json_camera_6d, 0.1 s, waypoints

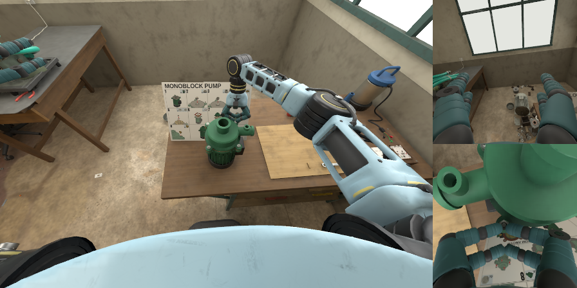R 82 -99 635, 1 77 64, -99 -10 13, 4, tips 19 -11 109, 19 9 109, -19 7 109, -19 -7 109. L -456 -192 295, -12 -80 59, 98 -2 18, 112, tips 19 66 131, 19 -66 131, -19 -66 131, -19 66 131. Base. Camera 674, 0 -53 -84
{"right": {"position": [0.082, -0.099, 0.635], "rotation": [-0.169, 0.635, -0.754, -0.986, -0.103, 0.135], "gripper": 0.004, "thumb": [0.019, -0.011, 0.109], "index": [0.019, 0.009, 0.109], "middle": [-0.019, 0.007, 0.109], "ring": [-0.019, -0.007, 0.109]}, "left": {"position": [-0.456, -0.192, 0.295], "rotation": [0.131, -0.602, -0.788, 0.984, -0.016, 0.176], "gripper": 0.112, "thumb": [0.019, 0.066, 0.131], "index": [0.019, -0.066, 0.131], "middle": [-0.019, -0.066, 0.131], "ring": [-0.019, 0.066, 0.131]}, "base": [0.000, 0.000, 0.000]}

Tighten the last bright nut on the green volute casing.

{"right": {"position": [0.091, -0.096, 0.633], "rotation": [-0.637, 0.501, -0.586, -0.771, -0.407, 0.491], "gripper": 0.000, "thumb": [0.019, 0.006, 0.094], "index": [0.019, -0.012, 0.087], "middle": [-0.019, -0.013, 0.086], "ring": [-0.019, 0.012, 0.087]}, "left": {"position": [-0.456, -0.192, 0.295], "rotation": [0.132, -0.602, -0.788, 0.984, -0.015, 0.176], "gripper": 0.112, "thumb": [0.019, 0.066, 0.131], "index": [0.019, -0.066, 0.131], "middle": [-0.019, -0.066, 0.131], "ring": [-0.019, 0.066, 0.131]}, "base": [0.000, 0.001, -0.001]}
